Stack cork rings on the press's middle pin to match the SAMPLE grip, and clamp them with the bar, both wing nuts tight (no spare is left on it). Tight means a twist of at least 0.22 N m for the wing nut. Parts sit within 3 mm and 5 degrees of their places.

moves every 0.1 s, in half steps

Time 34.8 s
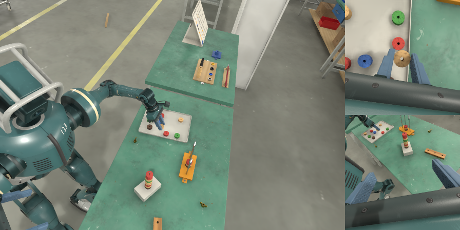C546 R429674313565551556567497426110e354706261 L521742457545588485468500405031e437725505

L551444425500496500500
L552450421500496500500
L552452421500496500500
L553452419500496500500
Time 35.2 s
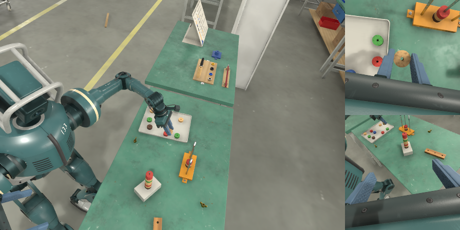C546 R429674313565551556567497426110e354706261 L532731439545588487471501404031e460705504

L555452419498496499500
L554452421498496499500e571376452
L554452421498496499500e564388436
L553452419498496499500e559402427
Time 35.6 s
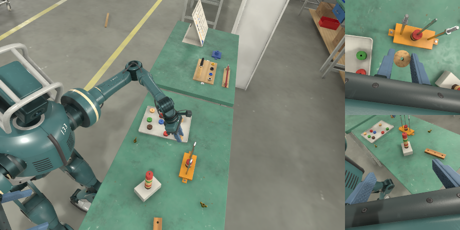C546 R429674313565551556567497425110e354706261 L544720422546588488475500403031e476678493

L551454425499496498500e549420424
L541466438e535444437
L528474456500498500500e525466453
L514486479
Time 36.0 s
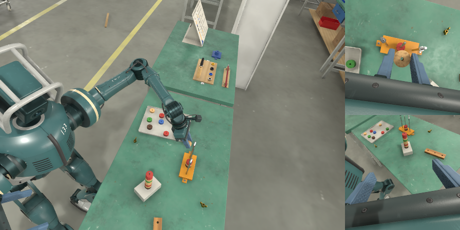C546 R429674313565551556567497425110e354706261 L551713409546588489477500403031e484665479

hold
hold
hold
L502500501
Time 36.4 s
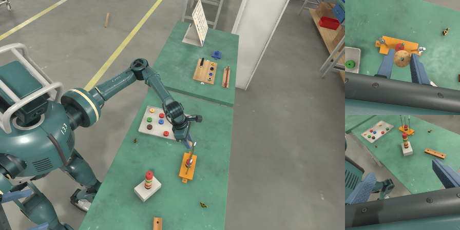C546 R429674313565551556567497426110e354706261 L551713409546588489477500403031e485664478

hold
L509500498
L524500496
L533502494
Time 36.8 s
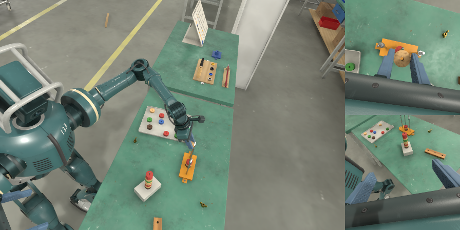C546 R429674313565551556567497426110e354706261 L555713409546588489477500403031e486664476

L533506494
L524508494
L513512497
L504516499
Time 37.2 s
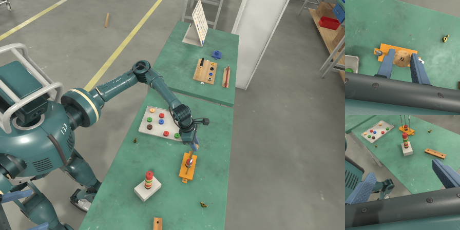C546 R429674313565551556567497426110e354706261 L559715408546588489477500403031e488663473

L500520500
L500532500
L500548500
L499568502
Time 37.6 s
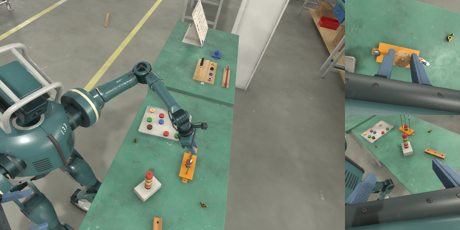C546 R429674313565551556567497426110e354706261 L559723407546588489477500403031e488665473

L500580500
L500582500e508510492
L500576500e509498482
L499562502e508498484
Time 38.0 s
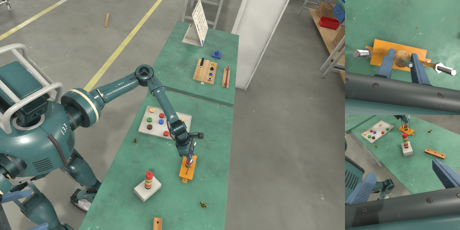C546 R429674313565551556567497426110e354706261 L559740407546588489477500403031e491667471

L499544502e507500487
L499526502500500500500
L499512502
hold
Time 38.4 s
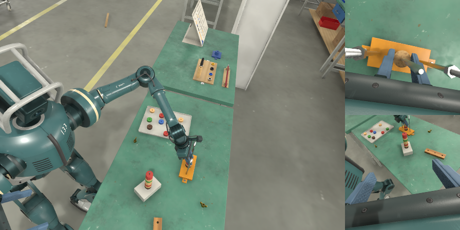C546 R429674313565551556567497426110e354706261 L559745407547588489477500403031e492668469

hold
L499502502500500500510
hold
hold
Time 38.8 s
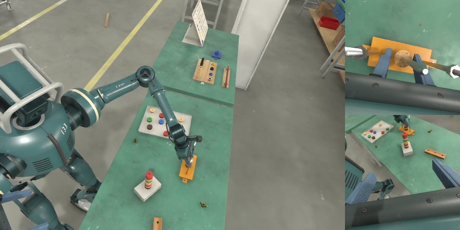C546 R429674313565551556567497426110e354706261 L559745408547588489477500403041e492668469

L501498498
L487496501
L465496505
L450496524
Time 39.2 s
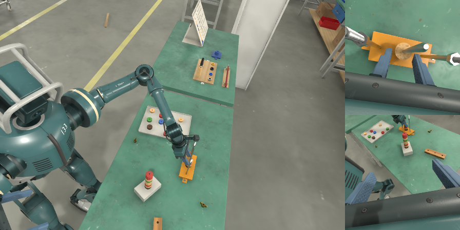C546 R429674313565551556567497426110e354706261 L554745409547588489477500403041e490667471

L446496548500498500500
L459500570501496498500
L482504590501496498500
L498506601499496498500
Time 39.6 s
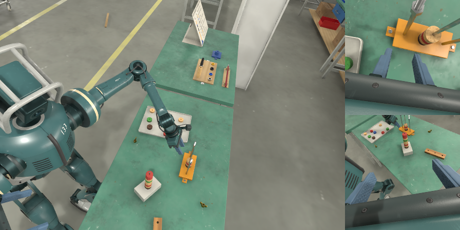C546 R429674313565551556567497426110e354706261 L548745426548587490479500402041e481674488

L504506602499496498500
L506506601501496496500
L506506603501496496500e432628544
L505508605501496498500e435618526
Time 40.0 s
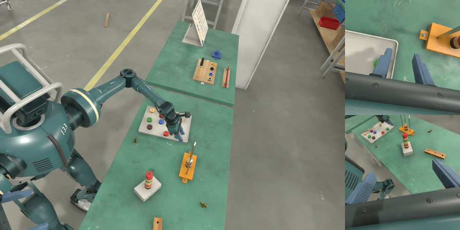C546 R429674313565551556567497426110e354706261 L549746448550586490482500402041e466698502

Re506504500 L504508609501494498500e441594513
L505506605501494496500e448570507
L507508607501494496500e453552504
L507506605501496496500
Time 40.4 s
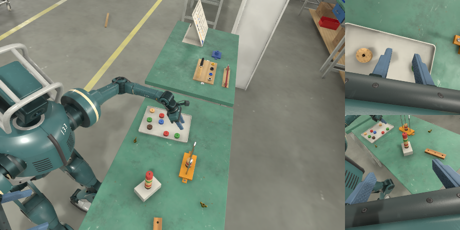C546 R429674313565551556567497426110e355707261 L550748471553585492485500401041e454715504

L504504600501496496500
L504504586501496498500
L503504567501496498500
L502502540
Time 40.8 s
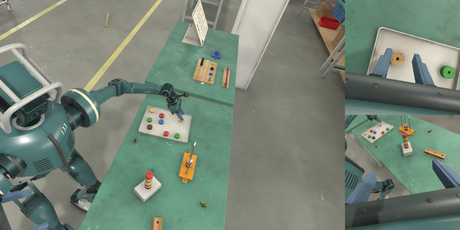C546 R429674313565551556567497426110e354707261 L551749488554584493488500401041e449720504

L502500517
hold
hold
hold
L499514498
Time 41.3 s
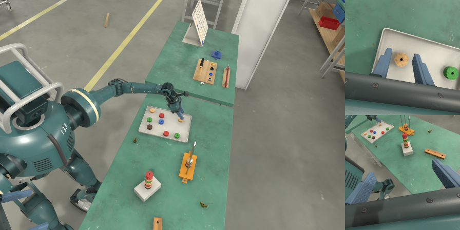C546 R429674313565551556567497426110e354707261 L551749489554584493488500401041e449720504

L497526495
L497528497
L498524499
L498524499
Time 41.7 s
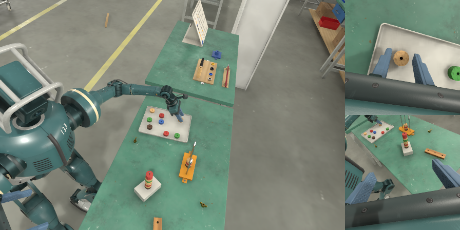C546 R429674313565551556567497426110e354707261 L551754489554584494488500401041e448722504

L500520500
L500512500
hold
hold
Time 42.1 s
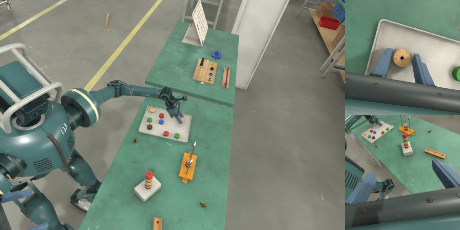C546 R429674313565551556567497426110e354707261 L551757489554584494488500401041e447723503

hold
L500500500500500500460
hold
hold
hold
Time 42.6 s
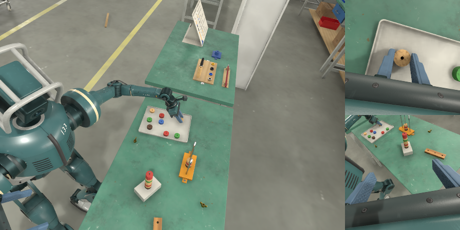C546 R429674313565551556567497426110e354707261 L551757489554584494488500401030e447723503

hold
hold
L500488500
L501468498
L501446488
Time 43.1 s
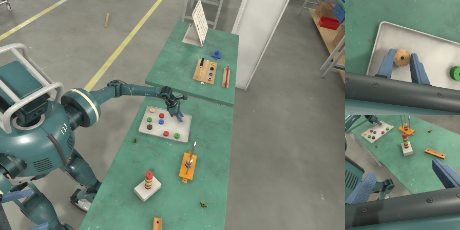C546 R429674313565551556567497426110e354707261 L551754489554584494488500401030e448722504

L499430471
L501432449
L503446426500502500500
L503458412500504500500
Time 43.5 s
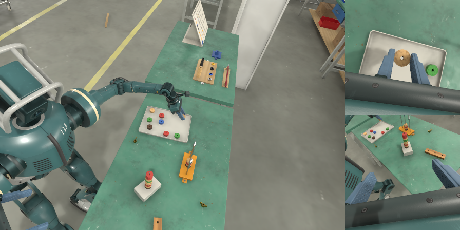C546 R429674313565551556567497426110e354707261 L551740478554584493487500401030e453717504

L502462407500506500500
L502464407
L502464407499504502500
L502462407498506501500
